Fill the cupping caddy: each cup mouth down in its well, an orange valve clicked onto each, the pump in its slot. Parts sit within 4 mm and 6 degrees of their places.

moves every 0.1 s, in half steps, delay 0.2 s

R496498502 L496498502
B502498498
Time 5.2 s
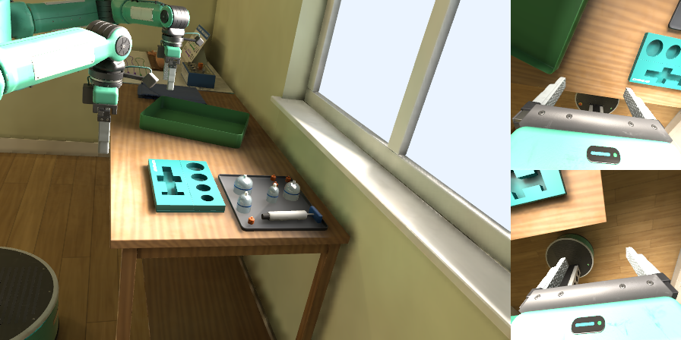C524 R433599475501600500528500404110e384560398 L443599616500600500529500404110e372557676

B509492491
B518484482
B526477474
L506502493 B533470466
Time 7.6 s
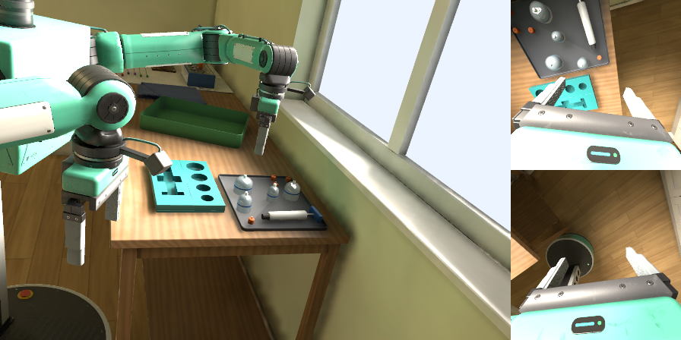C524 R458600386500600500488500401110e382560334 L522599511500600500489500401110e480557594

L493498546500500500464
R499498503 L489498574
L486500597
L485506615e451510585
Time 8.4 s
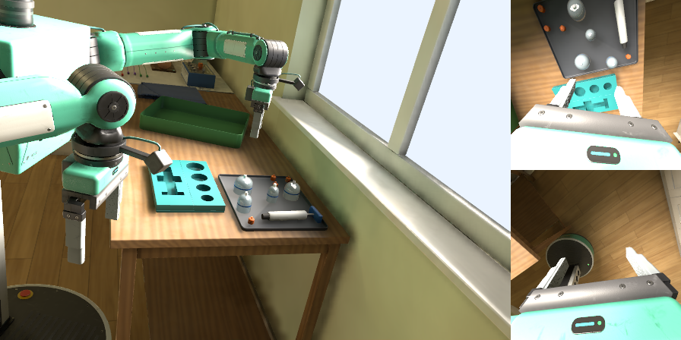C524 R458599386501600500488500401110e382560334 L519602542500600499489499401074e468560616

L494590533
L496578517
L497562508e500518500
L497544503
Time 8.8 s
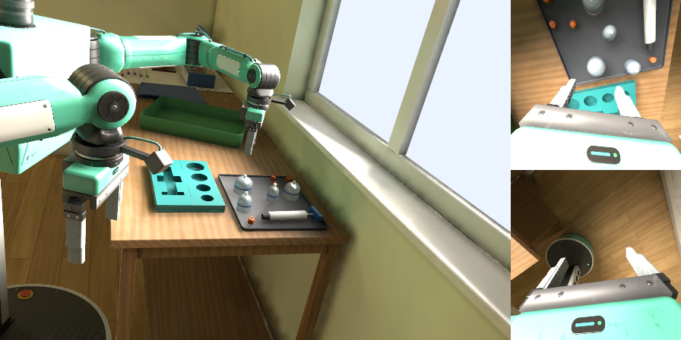C524 R458599386501600500488500401110e382560334 L517621553500600500489500401074e461569626

L498526501
L498510501
hold
hold
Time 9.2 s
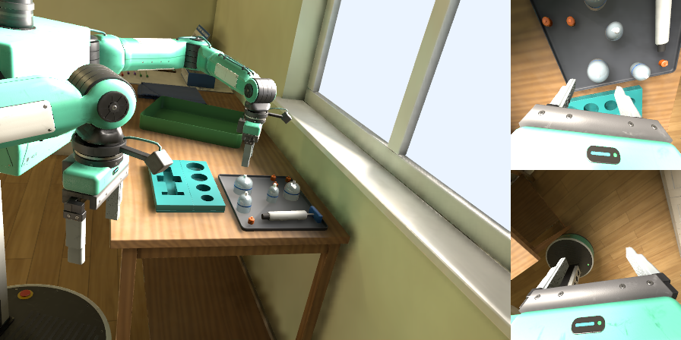C524 R458599386501600500488500401110e382560334 L517630553500600500489500401074e460572627

hold
hold
L496498500
hold
L498498501
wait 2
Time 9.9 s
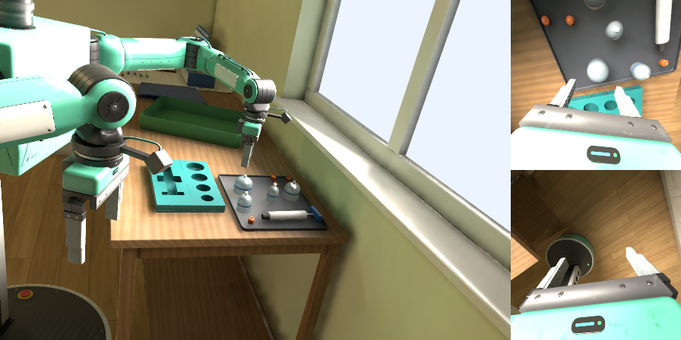C524 R458599386501600500488500401110e382560334 L517630553500600500489500401074e460573627

L501504497
L507512495
L505528496
L501544497
L500554500
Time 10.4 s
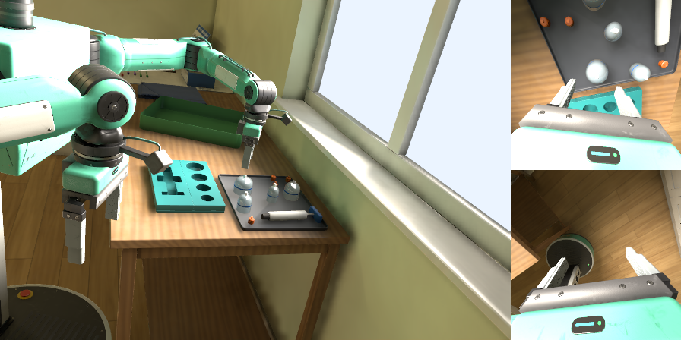C524 R458599386501600500488500401110e382560334 L518632553500600500489500401074e461573626

L498556501500500500500
L498548501
L498542501
L497530499
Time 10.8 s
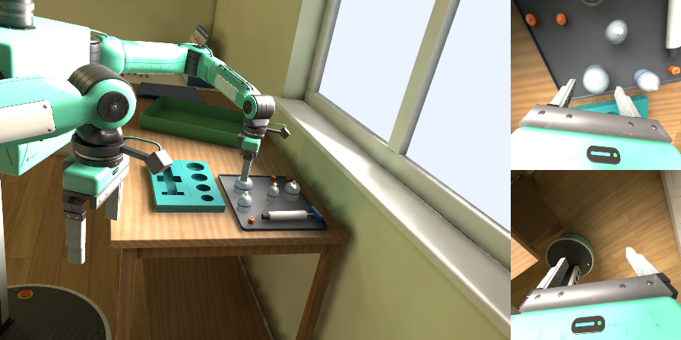C524 R458599386501600500488500401110e382560334 L519643552500600500489500401074e462578625

L498518501e506500493
L498508501e503498497
hold
hold
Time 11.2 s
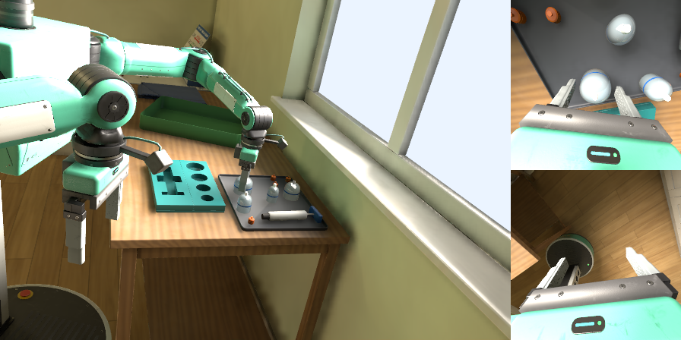C524 R458599386501600500488500401110e382560334 L519650552500600500489500401074e462580625

L498498501500500500480
hold
hold
hold
